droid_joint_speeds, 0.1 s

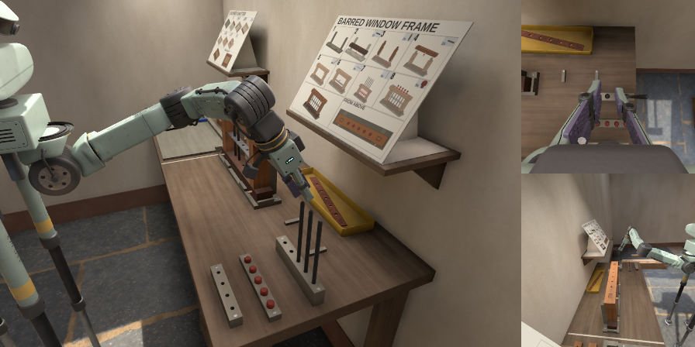R joints -3 110 78 83 -79 -99 -79, 755 -355 258, 50 0 -87, 1 -100 0, 22. Torso joints 609. Base. Camera 444 -871 622, 33 81 -48, 93 -38 0

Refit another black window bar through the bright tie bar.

[-0.02, -0.01, 0.00, 0.03, 0.00, 0.00, -0.01, 0.81, 0.000, 0.000, 0.000, 0.00]
